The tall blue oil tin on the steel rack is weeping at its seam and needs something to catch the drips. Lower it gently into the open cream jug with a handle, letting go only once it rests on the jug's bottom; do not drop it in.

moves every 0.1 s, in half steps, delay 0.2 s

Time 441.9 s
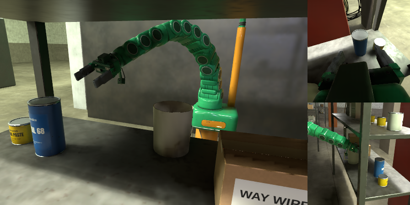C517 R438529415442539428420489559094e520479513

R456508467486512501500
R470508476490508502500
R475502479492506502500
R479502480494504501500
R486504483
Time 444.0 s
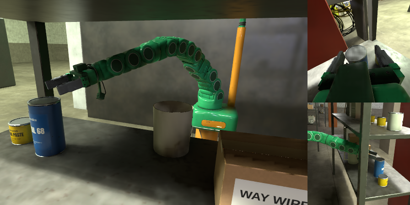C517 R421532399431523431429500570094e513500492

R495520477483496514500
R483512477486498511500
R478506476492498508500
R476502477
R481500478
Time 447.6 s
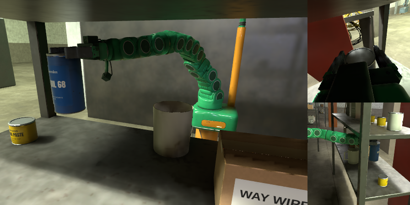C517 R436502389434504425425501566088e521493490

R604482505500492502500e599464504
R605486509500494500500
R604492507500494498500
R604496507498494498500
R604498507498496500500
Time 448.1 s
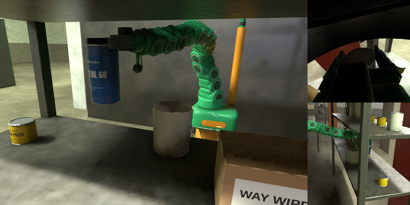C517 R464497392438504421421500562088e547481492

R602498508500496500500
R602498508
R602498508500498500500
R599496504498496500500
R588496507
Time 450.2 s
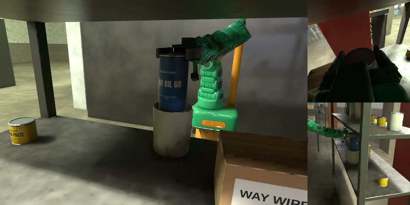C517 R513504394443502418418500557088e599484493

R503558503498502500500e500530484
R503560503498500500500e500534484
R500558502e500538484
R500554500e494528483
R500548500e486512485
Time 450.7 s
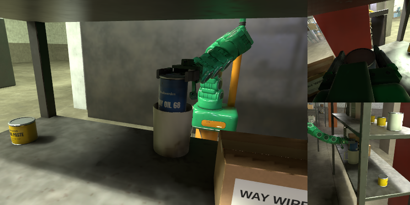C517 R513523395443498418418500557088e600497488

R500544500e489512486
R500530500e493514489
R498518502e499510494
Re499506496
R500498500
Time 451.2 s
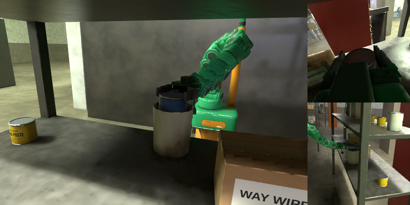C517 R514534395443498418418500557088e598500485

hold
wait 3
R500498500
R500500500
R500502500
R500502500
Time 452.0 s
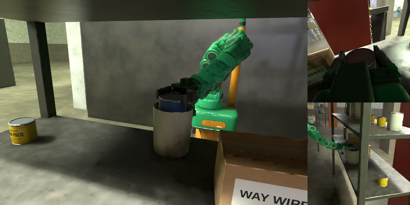C517 R513536395443499418418500557088e598501485

R500502500498500502500
R500502502
R500502502
R500502500
R500504498
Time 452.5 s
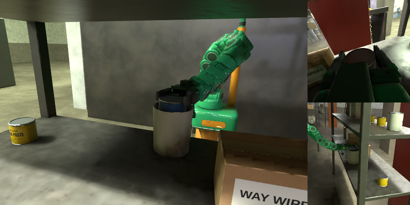C517 R513537395443498418418500557088e598503484

R500496500
hold
hold
hold
hold
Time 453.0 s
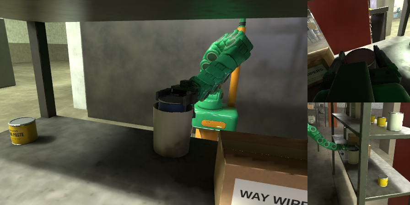C517 R513537395443498418418500557088e598502484

hold
R500498500
R500500500
hold
hold
R500496500
hold
hold
hold
R500500500500500500510
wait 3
R501500504
R507500513
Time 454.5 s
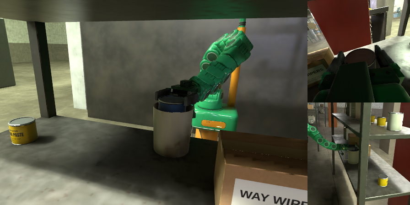C517 R513537395443498418418500557094e598502484

R517500521
R525496531
R532490544
R539486557
R545484562
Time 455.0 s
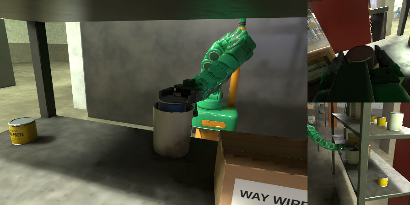C517 R518537401443498418418500557094e602501487

R544484566
R542480560
R536480551e550488540
R530484540
R519490529
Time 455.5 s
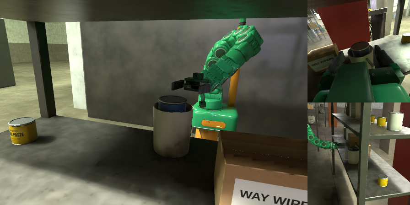C517 R530533418443498418418500557094e616496498

R514492515
R508494506
hold
R498498502
hold
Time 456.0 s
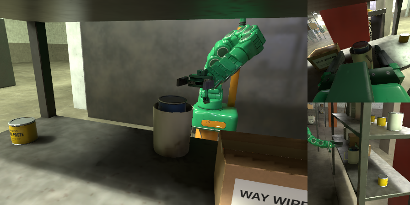C517 R534531424443498418418500557094e622494504

hold
hold
hold
hold
hold
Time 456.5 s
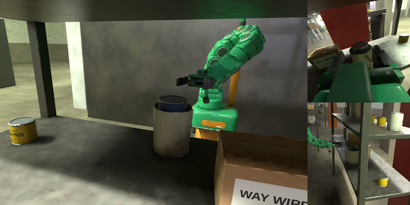C517 R534531424443498418418500557094e622494504

R500500500
hold
hold
hold
hold
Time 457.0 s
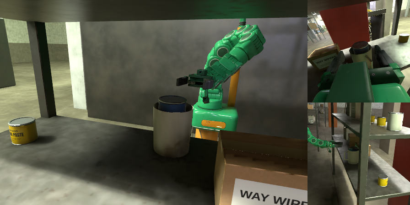C517 R534531424443498418418500557094e622494504

done
